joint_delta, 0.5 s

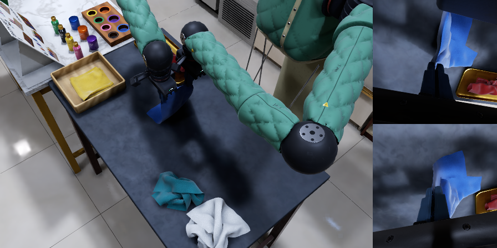R joints 94 27 -102 110 -87 84 76, 665 15 200, -6 -7 -100, 12 -99 6, 2. L joints 90 33 -98 129 80 -82 103, 555 1 201, 7 -5 -100, 11 -99 5, 3. Torso joints 725. Base. Camera 992 712 1104, -30 -50 -81, -86 51 0

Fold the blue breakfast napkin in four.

R467400475442469504550502 L452614466543419571445501 B500500500
